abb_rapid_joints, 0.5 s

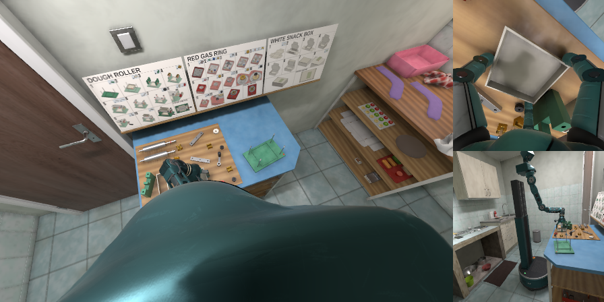R joints -18 11 71 -38 -94 -73, 419 40 31, -1 0 -100, -4 100 0, 126, tips 0 -71 153, 62 36 152, -62 36 152. Torso joints 845. Base. Camera 91 -22 901, 45 -16 -88, -34 -94 0
MoveAbsJ [-18.2,11.1,71.2,-38.3,-94.4,-73.2], vmax, fine, tool0;
g_MoveTo 125.8;
Set_thumb [0.0,-71.2,152.7];
Set_index [61.6,35.6,152.2];
Set_middle [-61.7,35.6,152.2];
Set_torso [844.9];
Set_base [0.0,0.0,0.0];

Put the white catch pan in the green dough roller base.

MoveAbsJ [-18.2,11.2,71.0,-38.3,-94.3,-73.1], vmax, fine, tool0;
g_MoveTo 108.1;
Set_thumb [0.0,-57.2,155.7];
Set_index [36.6,21.6,154.2];
Set_middle [-36.8,21.4,153.9];
